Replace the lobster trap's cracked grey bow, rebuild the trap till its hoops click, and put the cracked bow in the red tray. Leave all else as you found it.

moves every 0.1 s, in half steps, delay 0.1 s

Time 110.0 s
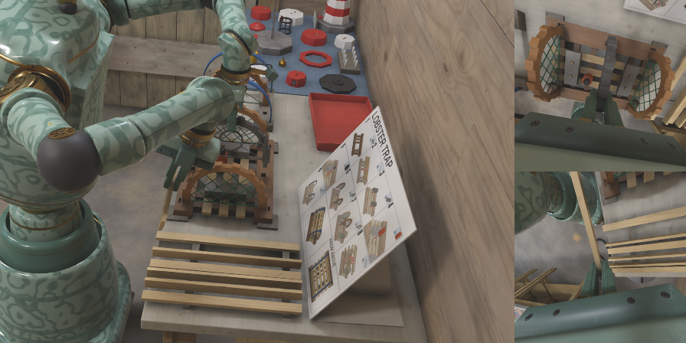C537 R474690484470595501595530496007e441637430 L503697556500600500495500400014e487641627

L500388500
L504394507503504500500
L526428533507514499500
L550468560513526499500
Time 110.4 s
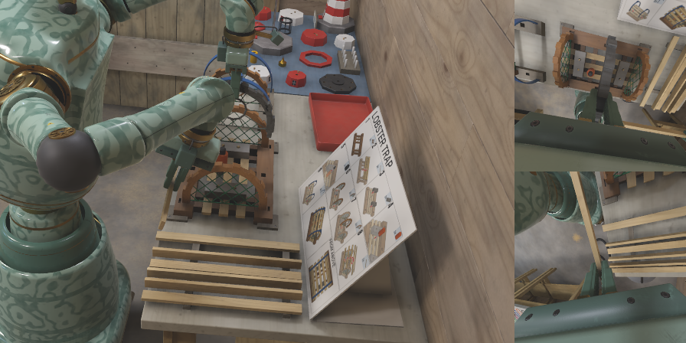C537 R474690484470595501595530496007e441637430 L503674556500600501494501400014e483627625

L562494576517532498500
L564498578518534496500
L562500576517534495500
L565500576517534492500
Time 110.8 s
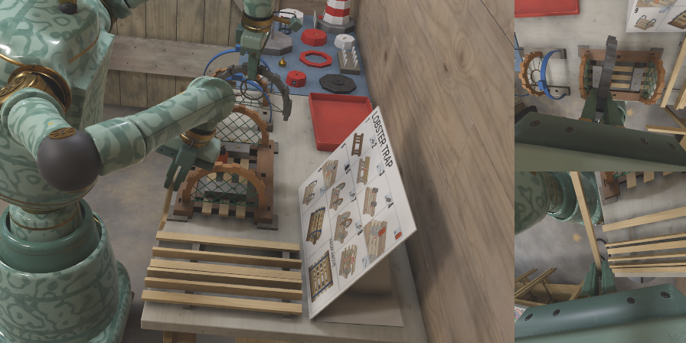C537 R474690484470595501595530496007e441637430 L515670570503599511473511404014e480622628

L565500576517534492500
L565502576516534490500
L566502575516532490500
L568500576516534488500
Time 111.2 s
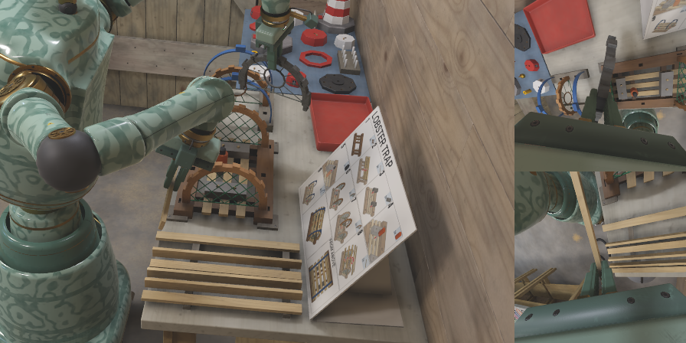C537 R474690484470595501595530496007e441637430 L528670585511597520452523416014e478620632

L566500575516534488500
L566500575513534488500
L568500573513534488500
L568502571512534486500
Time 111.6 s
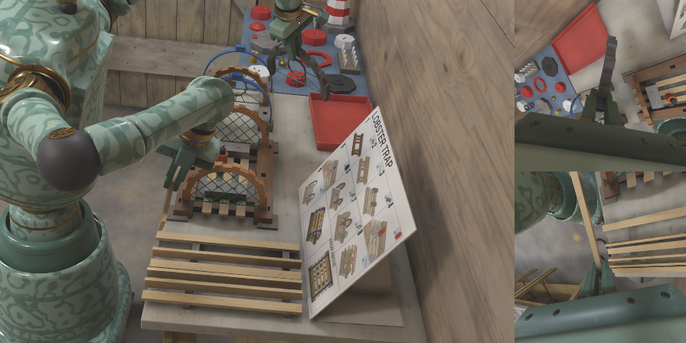C537 R474690484470595501595530496007e441637430 L542670601524594525435535432014e477621638

L567504569513534485500
L567510566510534485500
L567520561509534483500
L564532552509534483500
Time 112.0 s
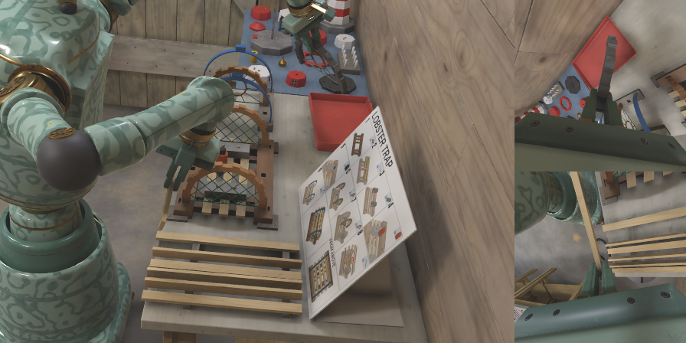C537 R474690484470595501595530496007e441637430 L557671615539588525425547453014e477625644

L561548544507534482500
L562562535506534483500
L560576525505534482500
L558588517505534482500
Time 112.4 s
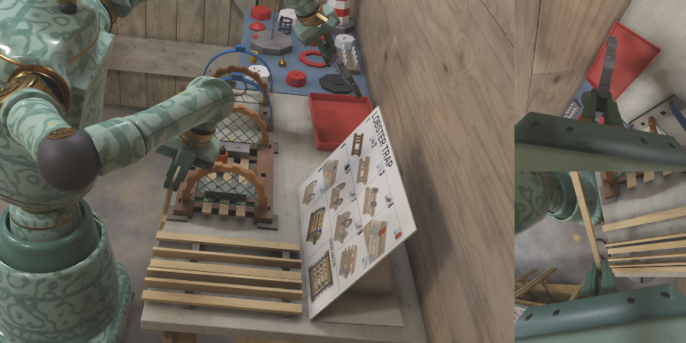C537 R474690484470595501595530496007e441637430 L570681625554582518422557474014e478634651

L555594514502534482500
L551590512502532482500
L541572511499526484500
L527552505500518489500
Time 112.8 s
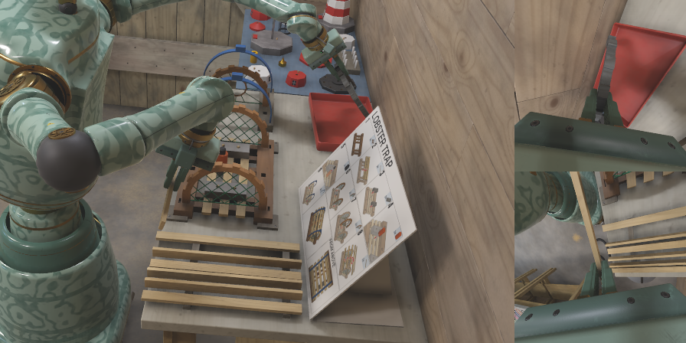C537 R474690484470595501595530496007e441637430 L582699628567574506426567494014e480649654

L514526500499510493500
hold
hold
hold
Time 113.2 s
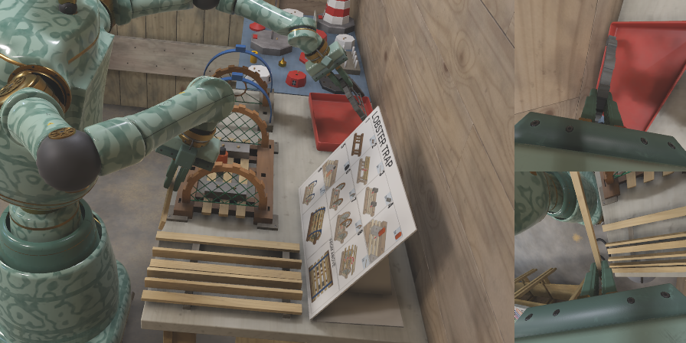C537 R474690484470595501595530496007e441637430 L586706629571571500429571500014e480655654

hold
L504520499
L510538499
L511542500
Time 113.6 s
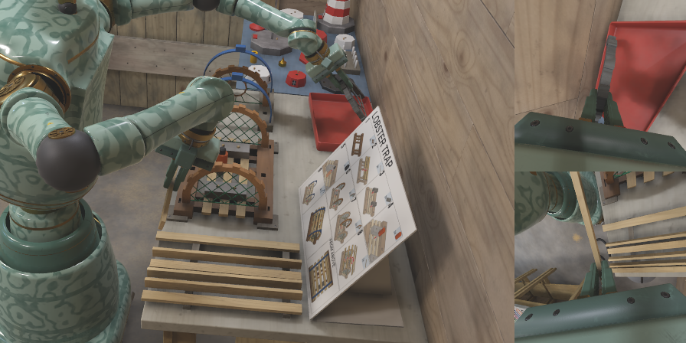C537 R474690484470595501595530496007e441637430 L587709629571571500429571500014e480656654

L510532502
L508526500500498500500
L508520500
L507516499
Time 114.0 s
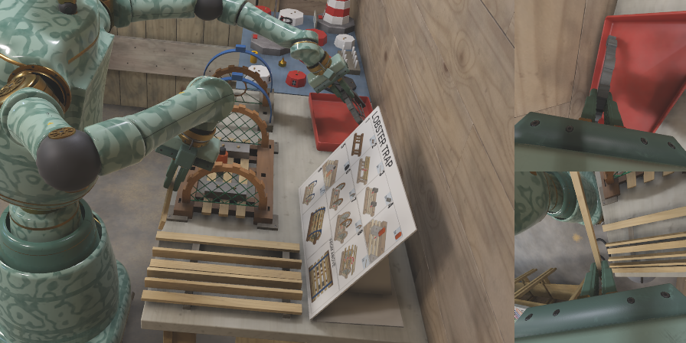C537 R474690484470595501595530496007e441637430 L589716629571571500429571499014e482661650

L506514500
hold
L500504500
hold
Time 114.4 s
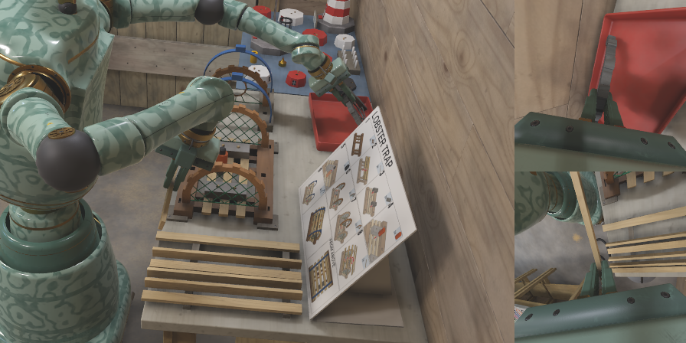C537 R474690484470595501595530496007e441637430 L590718629571570500430571499014e483663648

hold
L500504500500500503540
L503508500500502506540
L503516500501500507540
L500520500501500510540
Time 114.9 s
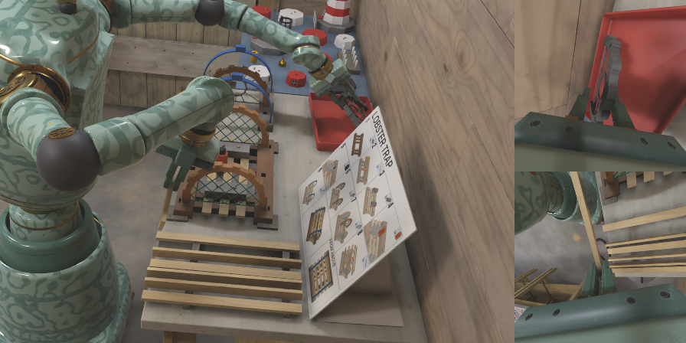C537 R474690484470595501595530496007e441637430 L591719629570571500429570499052e484664647

L497524500501500510540
L493524501500500508524
L484518498500500508500
L476510501500500508500
